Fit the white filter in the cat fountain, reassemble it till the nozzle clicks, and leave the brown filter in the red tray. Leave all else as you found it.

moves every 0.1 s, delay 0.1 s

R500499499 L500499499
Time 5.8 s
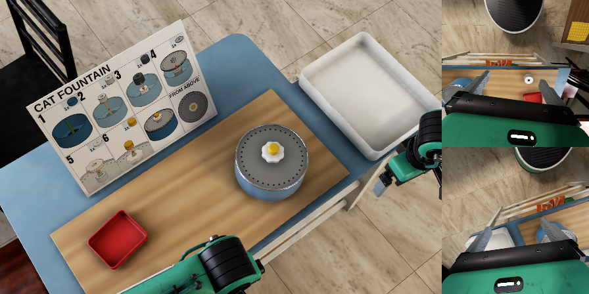C565 R595752349500600500410500456110e683711321 L501748291500600500411500455110e422706246

B504501500
B516505500
L498500499 B530509500
B541512500
B545513500
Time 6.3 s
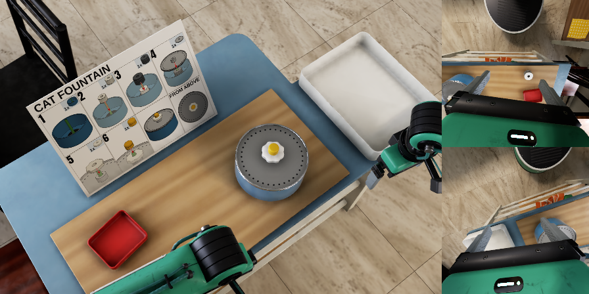C565 R590752355499600501410500456110e678711326 L495748297500600500410500455110e417706250

B543513500
B534510500
B521506500
R502497495
hold
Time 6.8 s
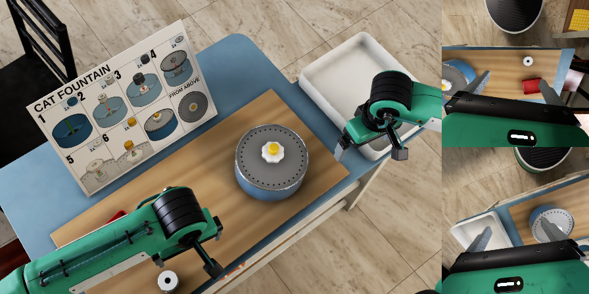C565 R576752370500600500410500456110e665712340 L482748311500600500410500455110e403705265

hold
hold
hold
hold
hold
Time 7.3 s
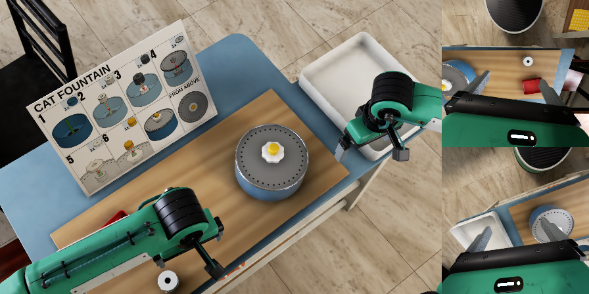C565 R577752369500600500410500456110e665711341 L483748310500600500411500455110e403706265

hold
R493501500500500500460
R484503503500500500460
R471506506500500500460
R460509508500500500480
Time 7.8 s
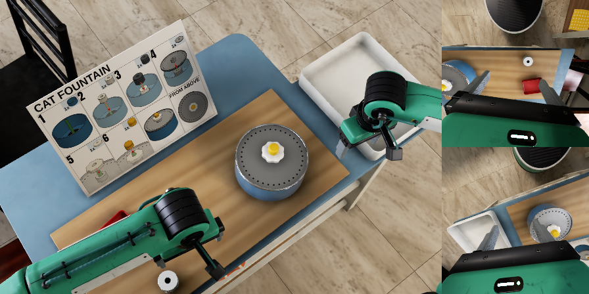C565 R574753370500600500410500456076e662710343 L483748310500600500410500455110e403706265

R452512509
R449514510e452486526
R449515510e451488524
R448516510501500500500e449493523
R452518509e452498520
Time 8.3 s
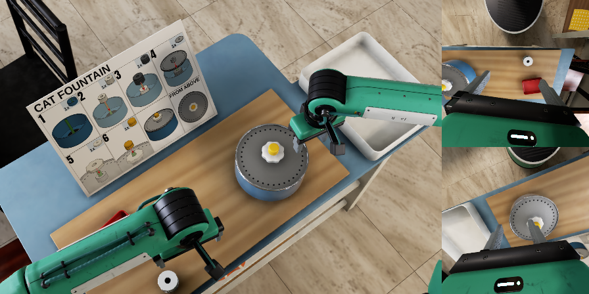C565 R547760376500600500410500456056e640704355 L483748310500600500410500455110e403706265

R458518508
R472515506 L500499499
R485512503
R495507500
R499501499
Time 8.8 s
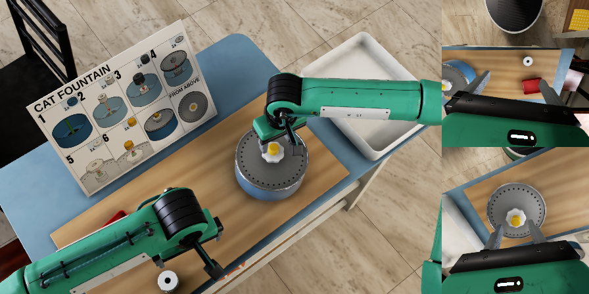C565 R531769379500600500410500455056e622704362 L483748310500600500410500455110e403706265

hold
hold
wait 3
R500498498
hold
hold
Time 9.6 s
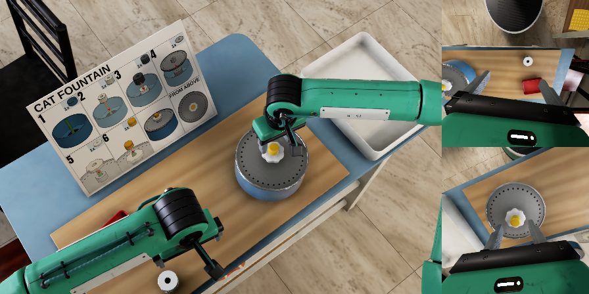C565 R531769379500600500410500455056e622704363 L483748310500600500411500455110e403706265

hold
R500504500
R500509501
R500515500
R500517499
R501516499
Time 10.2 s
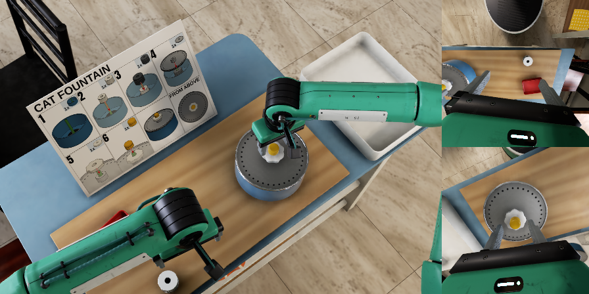C565 R530773380500600500410500456056e621706363 L483748310500600500411500455110e403706265

R501511499499500500500
R500505499
R500501499
hold
hold
R500499499501500500460 L500499499500500500467
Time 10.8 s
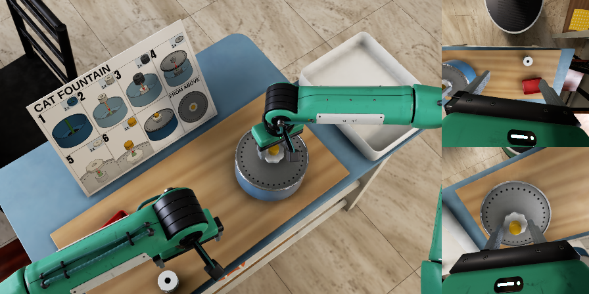C565 R531778380500600499410500455056e621709364 L483748310500600500410500455110e403706265

R500499499501500500460
R500499499500500500460
R500499499500500500472
R500498499 L501500500
R500494499 L504501504
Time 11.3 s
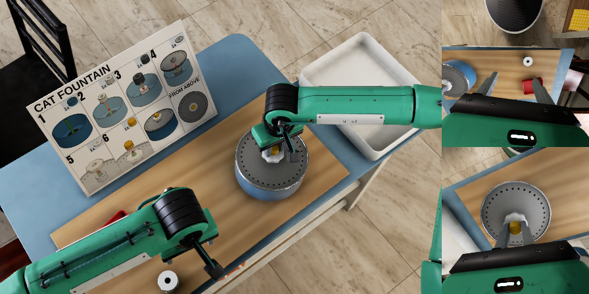C565 R531778380500600500410500456025e621709364 L483748310500600500410500455077e403706265

R500489499e497494499 L509503511
R500482500e498491498 L517506522
R500480502e498492498 L524509532
R500491513500499500500e496500501 L529511539
R500501526500497500500e493504503 L531512544
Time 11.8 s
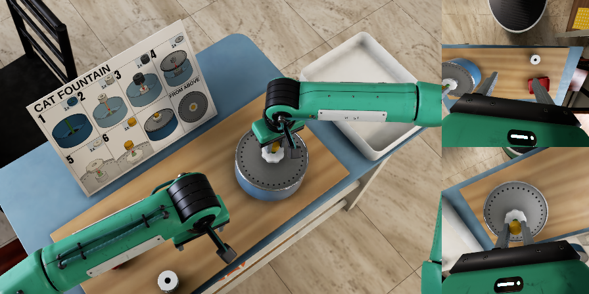C565 R531773380500600500410500456025e621706363 L488750318500600500411500455077e410706274

R500509539500496500500 L532513545
R500512548500495500500 L532514544
R500516551501494500500 L531513543
R499520551501494500500 L531513544
R499525549501495500500 L531514544e542508528
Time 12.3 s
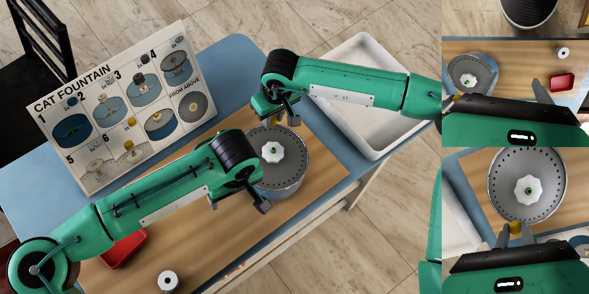C565 R530776399500600499414500450025e616711366 L504757341500600499410500455077e429709294

R500529546501495500500e474520507 L531514543e543508526
R500536540502496500500e473523507 L531515544e545511524
R499541532502497500500e475526506 L530515542e547513522
R499541520501497500500 L528516539e547514519
R500536511 L525516536e546513516
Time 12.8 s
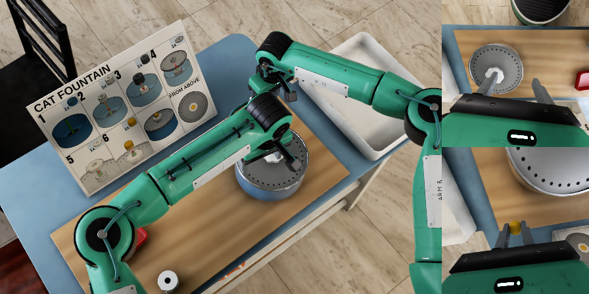C565 R530792423501600499418500442025e603722370 L520765365500600499410500455077e452714307

R500525503 L518514525e534513511
R500515500 L510510513
R499506498501500500500 L503505504
hold
hold
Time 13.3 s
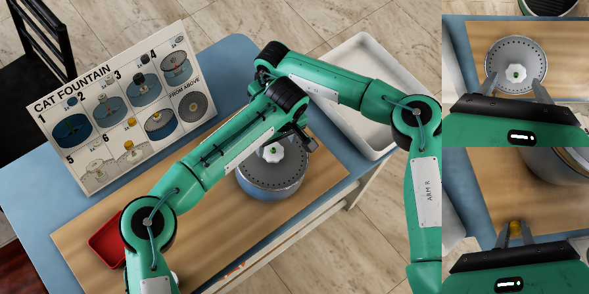C565 R530807428500600500420500441025e600729370 L530773380500600500410500455077e467719312

hold
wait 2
R499498498 L499498498
hold
L499498498
hold
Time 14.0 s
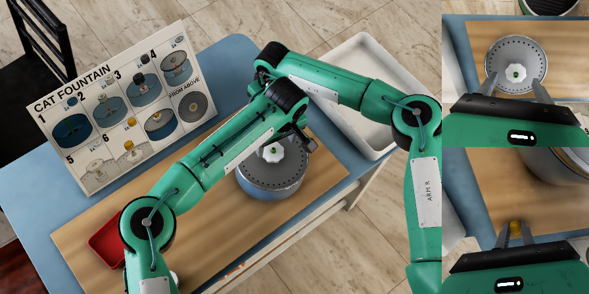C565 R530807428500600500420500441025e600729370 L530773380500600500410500455077e466719312

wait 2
L499503499
L498509499
L498516499
L499519499
L499517498
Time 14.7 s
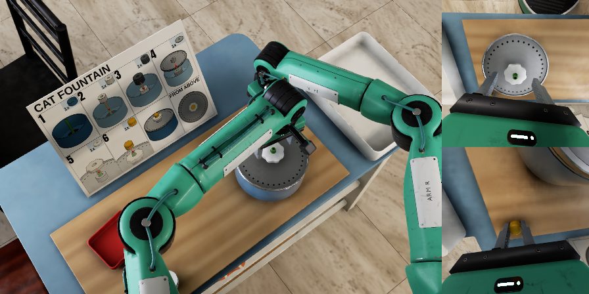C565 R530807428500600500420500441025e600729370 L530777380500600500410500455077e466721312

L499512498
L499505499
L500501499
hold
hold
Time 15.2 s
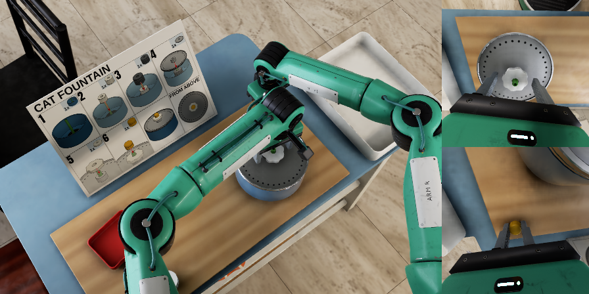C565 R530807428500600500420500441025e600729370 L530783380500600500410500455077e466725313

R500499498500500500531 L499499498500500500460
L499499498500500500460
L500499498500500500460
L500499499500500500460
L500498499500500500490
